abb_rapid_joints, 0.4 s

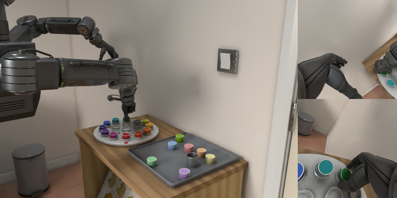R joints 85 0 -114 62 89 -29 13, 575 127 33, 0 0 -100, 57 82 0, 21, tips 13 15 104, 12 61 105, 5 38 53, -8 36 47, -18 35 43. L joints 129 54 -116 112 81 -67 59, 535 217 303, 0 0 -100, -100 0 0, 81, tips 13 10 103, 18 -89 104, 3 -90 105, -11 -90 102, -24 -88 86. Torso joints 743. Base. Camera -52 -960 481, 55 79 -27, 82 -58 -1
T_ROB_R: MoveAbsJ [85.1,0.1,-114.3,62.5,88.5,-29.3,12.7], vmax, fine, tool0;
T_ROB_R: g_MoveTo 21.4;
T_ROB_R: Set_thumb [12.9,15.2,104.4];
T_ROB_R: Set_index [12.5,60.7,105.4];
T_ROB_R: Set_middle [5.1,37.6,53.0];
T_ROB_R: Set_ring [-8.5,35.8,46.8];
T_ROB_R: Set_little [-18.1,35.0,42.6];
T_ROB_L: MoveAbsJ [128.8,53.8,-116.0,111.7,81.4,-66.9,59.5], vmax, fine, tool0;
T_ROB_L: g_MoveTo 80.6;
T_ROB_L: Set_thumb [12.6,10.3,103.3];
T_ROB_L: Set_index [17.7,-89.0,104.3];
T_ROB_L: Set_middle [3.3,-89.5,105.2];
T_ROB_L: Set_ring [-10.5,-90.1,102.1];
T_ROB_L: Set_little [-23.6,-87.9,85.7];
Set_torso [743.2];
Set_base [0.0,0.0,0.0];

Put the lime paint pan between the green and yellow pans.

T_ROB_R: MoveAbsJ [88.7,6.5,-113.3,69.1,88.7,-30.9,13.1], vmax, fine, tool0;
T_ROB_R: g_MoveTo 28.0;
T_ROB_R: Set_thumb [12.8,11.7,104.4];
T_ROB_R: Set_index [12.5,66.9,105.4];
T_ROB_R: Set_middle [5.1,36.4,59.4];
T_ROB_R: Set_ring [-8.5,34.3,51.6];
T_ROB_R: Set_little [-18.1,33.8,46.9];
T_ROB_L: MoveAbsJ [128.8,53.7,-116.0,111.7,81.4,-66.9,59.5], vmax, fine, tool0;
Set_base [-0.2,-0.2,0.0];
